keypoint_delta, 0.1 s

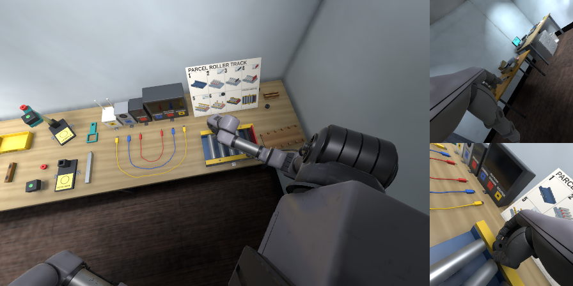R -8 844 425, 0 100 -1, -61 1 79, 22, tips 15 26 124, 22 63 126, 5 63 125, -12 43 56, -28 40 50. L -487 627 -348, 4 89 -45, 36 41 84, 96, tips 15 12 123, 26 -105 124, 5 -106 125, -16 -106 122, -40 -102 103. Base. Head -60 68. Camera 924, 0 93 38, 100 0 0

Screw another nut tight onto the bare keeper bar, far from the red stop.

R501502499478500509522500496t501511497i500493498m500495499r500500500l500500500 L500500500t500500500 B500500500
